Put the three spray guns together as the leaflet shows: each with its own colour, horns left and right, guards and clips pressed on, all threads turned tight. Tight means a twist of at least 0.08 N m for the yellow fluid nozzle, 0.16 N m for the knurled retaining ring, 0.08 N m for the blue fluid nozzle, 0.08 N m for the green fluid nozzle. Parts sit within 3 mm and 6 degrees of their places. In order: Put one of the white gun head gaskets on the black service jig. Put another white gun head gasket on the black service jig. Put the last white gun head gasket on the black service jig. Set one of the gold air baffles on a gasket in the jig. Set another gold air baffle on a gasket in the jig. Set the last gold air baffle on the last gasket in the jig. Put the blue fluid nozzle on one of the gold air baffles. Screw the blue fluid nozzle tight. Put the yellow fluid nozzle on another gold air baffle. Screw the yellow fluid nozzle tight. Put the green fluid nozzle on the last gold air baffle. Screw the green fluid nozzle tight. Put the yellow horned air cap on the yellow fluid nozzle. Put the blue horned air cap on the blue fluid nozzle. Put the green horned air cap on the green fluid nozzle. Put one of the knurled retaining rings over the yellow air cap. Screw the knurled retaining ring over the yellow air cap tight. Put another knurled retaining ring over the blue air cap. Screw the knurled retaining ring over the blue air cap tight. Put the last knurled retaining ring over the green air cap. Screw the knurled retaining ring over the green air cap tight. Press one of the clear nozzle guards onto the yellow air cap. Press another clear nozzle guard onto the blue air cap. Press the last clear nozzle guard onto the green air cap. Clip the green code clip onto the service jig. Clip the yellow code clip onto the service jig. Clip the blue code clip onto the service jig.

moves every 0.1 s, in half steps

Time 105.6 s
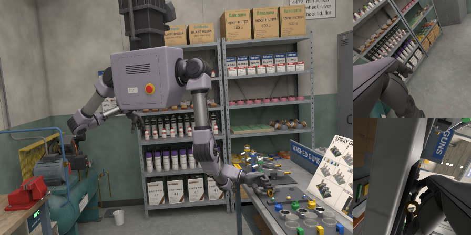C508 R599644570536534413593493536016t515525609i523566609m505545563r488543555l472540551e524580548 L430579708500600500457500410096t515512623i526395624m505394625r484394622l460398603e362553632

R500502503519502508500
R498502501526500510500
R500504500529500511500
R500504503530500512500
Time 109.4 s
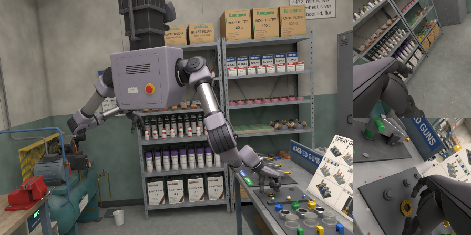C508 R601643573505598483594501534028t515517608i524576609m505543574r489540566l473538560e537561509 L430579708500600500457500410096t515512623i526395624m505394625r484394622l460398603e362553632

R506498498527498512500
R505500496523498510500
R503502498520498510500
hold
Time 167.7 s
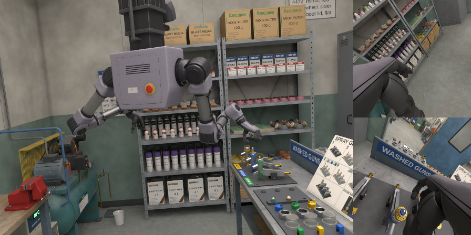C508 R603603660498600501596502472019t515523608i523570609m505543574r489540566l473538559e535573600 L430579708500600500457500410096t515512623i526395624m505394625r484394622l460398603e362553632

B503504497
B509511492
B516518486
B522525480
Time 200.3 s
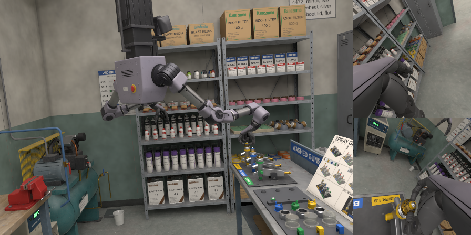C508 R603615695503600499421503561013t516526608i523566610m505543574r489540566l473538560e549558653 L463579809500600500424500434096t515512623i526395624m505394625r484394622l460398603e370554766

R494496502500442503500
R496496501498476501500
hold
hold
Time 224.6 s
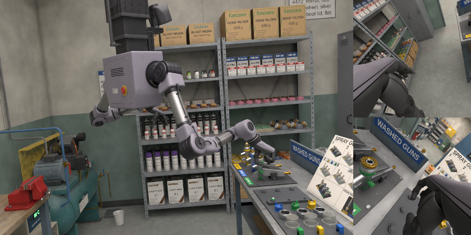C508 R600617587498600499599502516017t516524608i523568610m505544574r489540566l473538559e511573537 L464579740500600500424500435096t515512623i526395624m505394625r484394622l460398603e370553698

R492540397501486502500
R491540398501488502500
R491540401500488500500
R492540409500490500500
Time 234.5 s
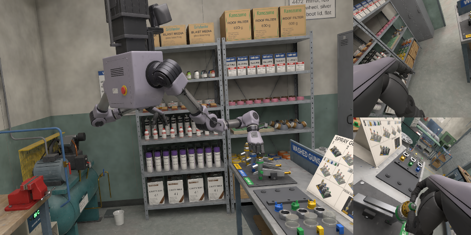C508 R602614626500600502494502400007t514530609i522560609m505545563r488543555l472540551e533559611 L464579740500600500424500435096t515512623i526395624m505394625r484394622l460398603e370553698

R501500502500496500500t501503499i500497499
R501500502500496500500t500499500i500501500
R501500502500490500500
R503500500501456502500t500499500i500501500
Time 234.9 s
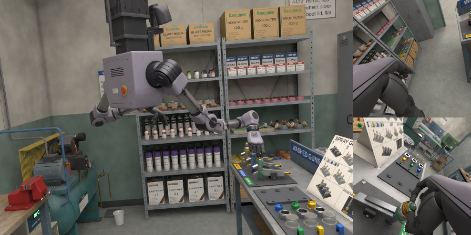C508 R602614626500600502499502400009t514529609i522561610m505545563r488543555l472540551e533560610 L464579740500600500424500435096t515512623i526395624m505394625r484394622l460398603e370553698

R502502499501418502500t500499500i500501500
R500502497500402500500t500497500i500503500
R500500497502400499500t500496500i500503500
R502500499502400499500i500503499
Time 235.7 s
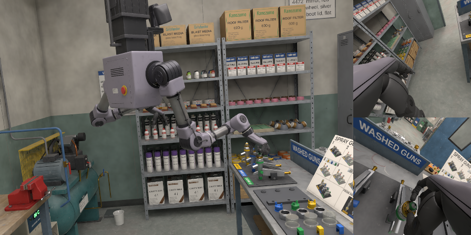C508 R603614626497600499599502486014t515526609i523566610m505543568r488541560l473538554e511578587 L464579740500600500424500435096t515512623i526395624m505394625r484394622l460398603e370553698

R504498502503400500500m500500505r500499505l500499505
R504498502503398500500m500501504r500500504
R503500500501398502500
R502500503501398502500l500500501
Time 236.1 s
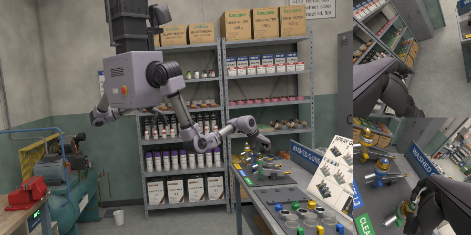C508 R604614626498600497582503558014t515526609i523566610m505544574r489540565l473537559e517578571 L464579740500600500424500435096t515512623i526395624m505394625r484394622l460398603e370553698

R502500503501398502500r500500501
R502500503502400503500
R501498504502398503500
R500498503502398503500
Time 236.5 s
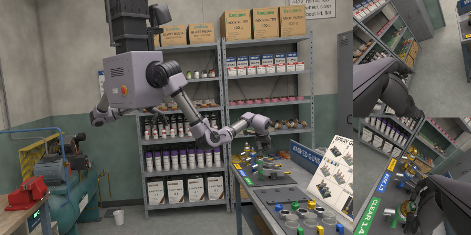C508 R604614627501600497519503598014t515526609i523566610m505544574r489540566l473537559e532571565 L464579740500600500424500435096t515512623i526395624m505394625r484394622l460398603e370553698

R500498503502400503500
R500498503501398502500
R498498504500400503500
R495498504500400503500
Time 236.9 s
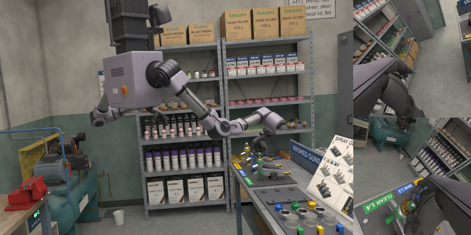C508 R604615627503600498447503585014t515526609i523566610m505544574r489540566l473537559e546562578 L464579740500600500424500435096t515512623i526395624m505394625r484394622l460398603e371554698

R495496504500404503500
R496496501500440503500
hold
hold
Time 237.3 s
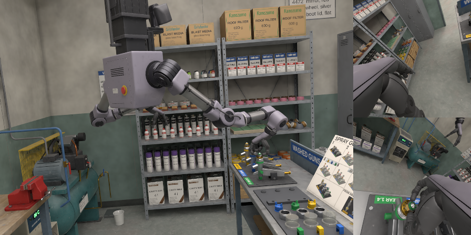C508 R604614628502600500415502552014t515526609i523566610m505544574r489540566l473537559e552553591 L464579740500600500424500435096t515512623i526395624m505394625r484394622l460398603e371554698

R500500500498500501500
hold
hold
R498500501500502500500t500502500i500498500
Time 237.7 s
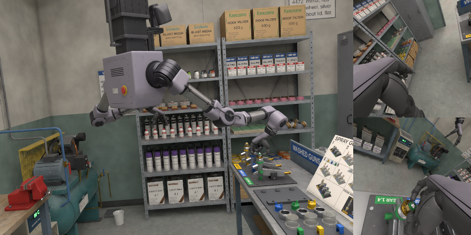C508 R604614628502600499414502552014t515526609i523566610m505544574r489540566l473537559e552552591 L464579740500600500424500435096t515512623i526395624m505394625r484394622l460398603e370554698

R498502501499504498500t500505500i499495500
hold
R500500500500504500500i499495500
Rt500498500i499495500
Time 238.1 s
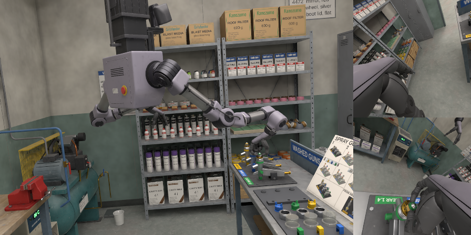C508 R604614628502600499416503554008t515530609i522561610m505544574r489540566l473537559e552553591 L464579740500600500424500435096t515512623i526395624m505394625r484394622l460398603e370554698

R500500500500510500500t501500498i500497498
R503500500500544500500t501506497i499494496m500500498r500500497l500501498
R505500496500582500500t502512495i500491494m500500497l500500497
R503500495500600500500t501510496i499492495m500500497r500500497
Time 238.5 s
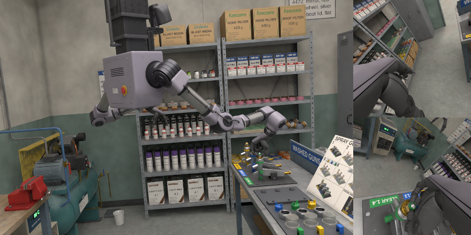C508 R604615628502600498437503578007t515530608i522560609m505544572r489540564l473538558e548560582 L464579740500600500424500435096t515512623i526395624m505394625r484394622l460398603e370553698

R505500496500602500500t502510496i500491495m500500497r500500497l500500498
R502500496502602499500t502509496m500500497r500500497l500500498
R502500496502600499500t502511496i499489495m500500497r500500497l500500498
R502500496502602499500m500500497r500500497l500500498
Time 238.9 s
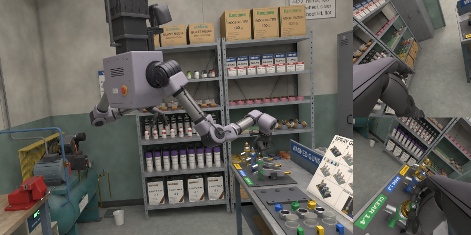C508 R604615627500600497509503600006t514531608i522560609m505544568r489540560l473538555e534570566 L464579740500600500424500435096t515512623i526395624m505394625r484394622l460398603e370553698

R502498496502600499500
R499500496502602499500m500500497r500501497l500501498
R500500497500600497500
R499500496499600498500m500500497l500501498
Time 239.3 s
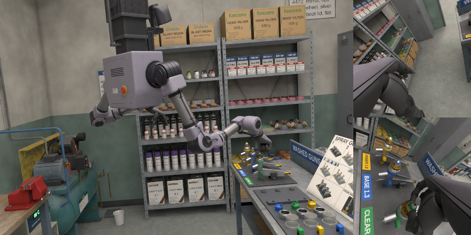C508 R604615626498600499575502566006t514531608i522559609m505544565r488541557l473538553e519577569 L464579740500600500424500435096t515512623i526395624m505394625r484394622l460398603e371554698

R498500497499598498500t503511495i499489494m500501498r500501499
R499500498497600500500
R497500500498600501500r500502499l500501499
R497500500498602501500
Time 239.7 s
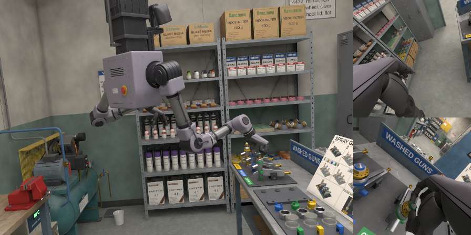C508 R604615626497600501600503496006t514531608i522559609m505545563r488542556l472539551e512578584 L464579740500600500424500435096t515512623i526395624m505394625r484394622l460398603e371554698

R497500500497600500500
R496500501497600500500
R497500502498602501500
R497500502498602501500
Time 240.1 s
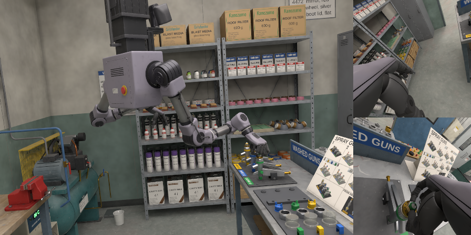C508 R603615626498600503570503429006t514531608i522559609m505545563r488543555l472540551e517573599 L464579740500600500424500435096t515512623i526395624m505394625r484394622l460398603e371554698

R497500502498600501500
R498500504498600501500
R498498504498596504500
R498498504498562504500
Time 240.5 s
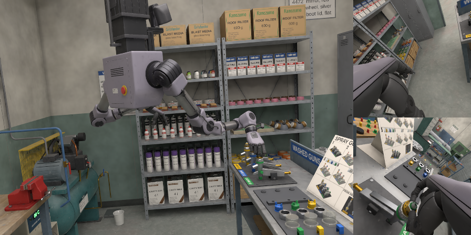C508 R602615626501600503504503400006t513531608i522559609m505545563r488543555l472540551e531561610 L464579740500600500424500435096t515512623i526395624m505394625r484394622l460398603e370554698

R498498501
hold
hold
hold
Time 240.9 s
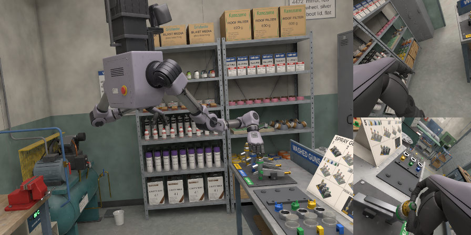C508 R602615627500600502494502400006t514531608i522559609m505545563r488543555l472540551e534559611 L464579740500600500424500435096t515512623i526395624m505394625r484394622l460398603e370553698

Rt504511496l500501500
R500498503
hold
hold
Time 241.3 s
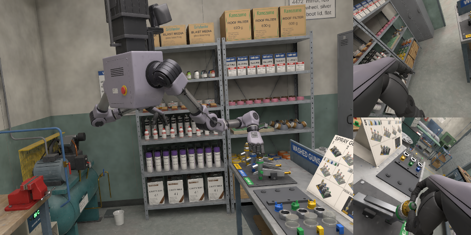C508 R602615627500600502495502400006t514531608i522560609m505545563r488543555l472541551e534559611 L464579740500600500424500435096t515512623i526395624m505394625r484394622l460398603e370553698

Rt502505498i500494497
R500498503500498500500t499500500i500499500
R501498502500496500500t500499500i500501500
R501500502500488500500
R500500500502456499500t500499499i500500499
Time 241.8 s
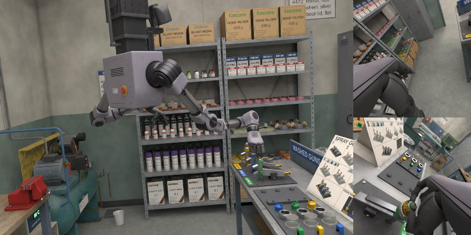C508 R602614627499600502499502400009t514530609i522562610m505545563r488543555l472541551e533559611 L464579740500600500424500435096t515512623i526395624m505394625r484394622l460398603e370553698

R502500499502420499500t500499499i500500499
R500502497500402500500t500496500i500503499
R503500498500398500500t500497500
R503500498499398498500
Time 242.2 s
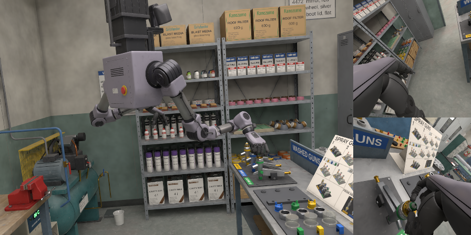C508 R603614627498600502561503421013t514527608i523565609m505545563r488543555l472541551e519571602 L464579740500600500424500435096t515512623i526395624m505394625r484394622l460398603e370553698

R503500498499398498500i500501500m500500501r500499501l500499501
R502500499500400500500t501500500m500499505r500499505l500499504
R504500499500400500500m500500506r500497506
R504502499502402499500m500500506r500498507l500499505
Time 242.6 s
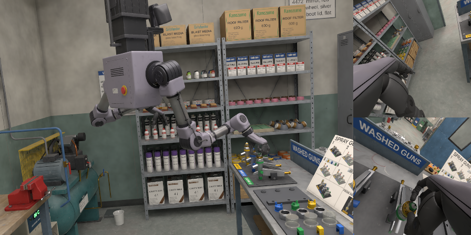C508 R603614626497600499599502486013t515527608i523566609m505544567r488541560l472540554e511578588 L464579740500600500424500435096t515512623i526395624m505394625r484394622l460398603e370553698

R503502500503400500500m500500506r500499505l500499504
R503500500501398502500m500499505r500500504l500499504
R504500502501400502500l500499503
R502500503501398502500
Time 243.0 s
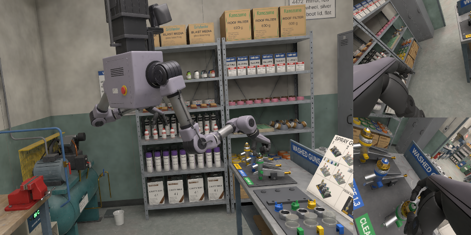C508 R604614626499600497582503557013t515527608i523566609m505544574r489540565l473538559e517578572 L464579740500600500424500435096t515512623i526395624m505394625r484394622l460398603e370553698

R502500503501398502500
R502500503502400503500
R501500502502398503500
R501500502501400502500
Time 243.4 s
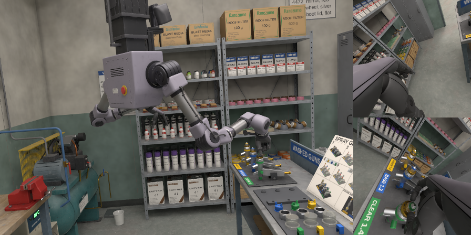C508 R604614627501600497520503598013t515526608i523566609m505544574r489540566l473538560e532571565 L464579740500600500424500435096t515512623i526395624m505394625r484394622l460398603e370553698

R500498503500396503500
R498498504501400504500
R498498504500398503500
R497498502500396503500
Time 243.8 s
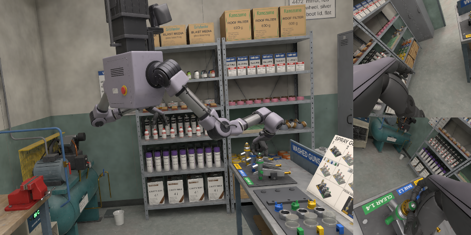C508 R604615628503600498446503584013t515526608i523566609m505544574r489540566l473538560e546562578 L464579740500600500424500435096t515512623i526395624m505394625r484394622l460398603e371554698

R494496502498406504500
R494496502498440504500
hold
hold
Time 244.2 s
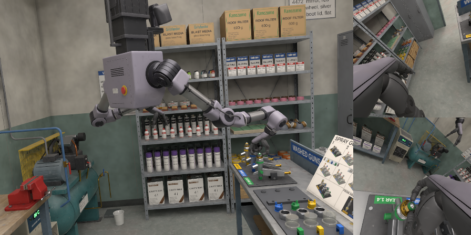C508 R603614628502600500414502552013t515527608i523566609m505544574r489540566l473538560e552553591 L464579740500600500424500435096t515512623i526395624m505394625r484394622l460398603e371554698

hold
R502500499t501502500i500499500
R500502497500502500500t501505500i500495500
R500502497500504500500
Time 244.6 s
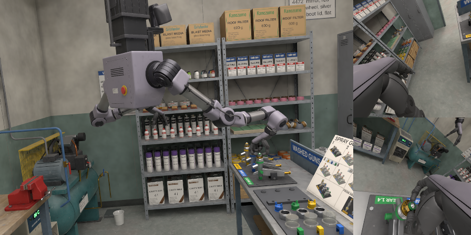C508 R604614628502600499415502552011t516528608i522564609m505544574r489540566l473538560e552553591 L464579740500600500424500435096t515512623i526395624m505394625r484394622l460398603e370554698

R499500498500506500500i500495500
R500500500t500498500i500499500
R500500500500510500500t501503499i500496498m500500499r500500499l500500499
R503500500500544500500t501508497i499492496m500500497r500500497l500500497
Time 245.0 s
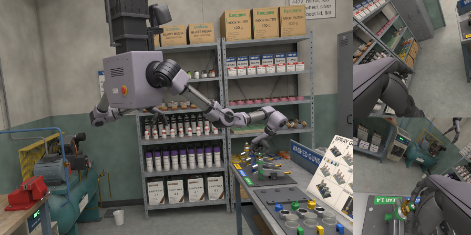C508 R604614628502600499418502557009t515529608i522561610m505544574r489540565l473538559e551554590 L464579740500600500424500435096t515512623i526395624m505394625r484394622l460398603e370553698

R503502498500580500500t501509496i499492495
R503502495500596500500t501507497i500493496m500500497r500500497
R502500496500604500500t501508497i499492496m500500497r500500497l500500498
R502500496500602500500t501509496i499490495m500500497l500500498
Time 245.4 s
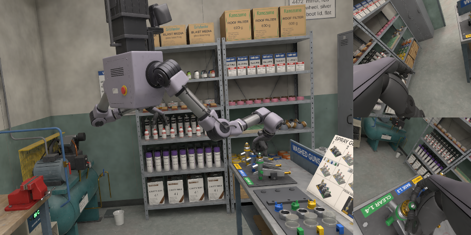C508 R604614628501600497471503596007t515530608i522561609m505544570r489540562l473538556e542565572 L464579740500600500424500435096t515512623i526395624m505394625r484394622l460398603e370553698

R500500497502602499500t502509496m500500497r500500497l500500498
R500502497502602499500m500500497r500501497l500500498
R500500497502602499500m500500497l500501498
R499500498500602500500
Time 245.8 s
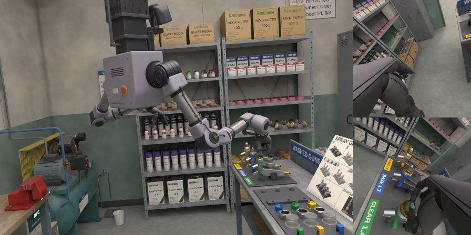C508 R604614627499600498544503590007t515530608i522561609m505544566r488541558l473538554e527574565 L464579740500600500424500435096t515512623i526395624m505394625r484394622l460398603e371553698

R499500498499602498500m500500497r500501498l500501498
R497500500499600498500
R497500500499600498500
R497500500499602498500m500501499r500501499l500501499
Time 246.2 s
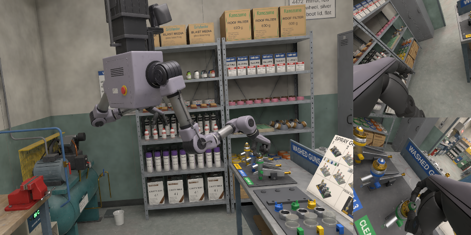C508 R604615626497600499594503535007t515530608i522561609m505544563r488542556l472539552e514579576 L464579740500600500424500435096t515512623i526395624m505394625r484394622l460398603e371554698

R496500501499602498500
R497500502498602501500
R497500502498602501500
R495500504497602500500
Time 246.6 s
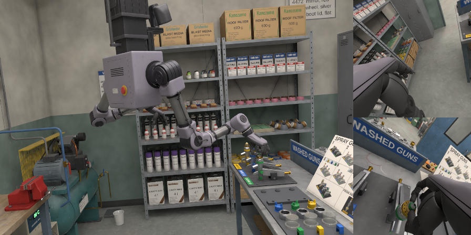C508 R603615626497600501592503460008t515530608i522561609m505545562r488543555l472540551e513576592 L464579740500600500424500435096t515512623i526395624m505394625r484394622l460398603e371554698

R497500505497602500500
R497500505500600500500
R498500507500600500500
R498500507498600501500
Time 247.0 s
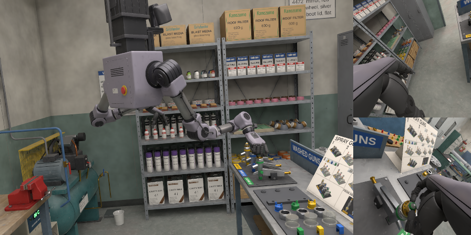C508 R602615626500600503539503408008t515530608i522561609m505545562r488543555l472540551e523568605 L464579740500600500424500435096t515512623i526395624m505394625r484394622l460398603e371554698

R499498506500594503500
R499498506500560503500
R501498504498522501500
hold
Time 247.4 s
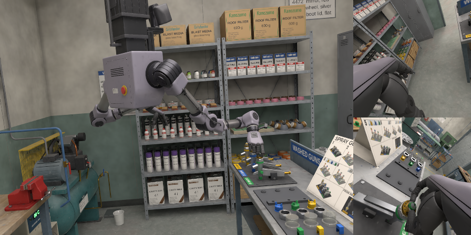C508 R602615627500600502494502400008t515530608i522561609m505545562r488543555l472540551e533559611 L464579740500600500424500435096t515512623i526395624m505394625r484394622l460398603e370554698

hold
R501498502501498502500t502507497i499492496
R502498503501496502500t501502499i500497499
R502498503500494500500t500499500i500501500
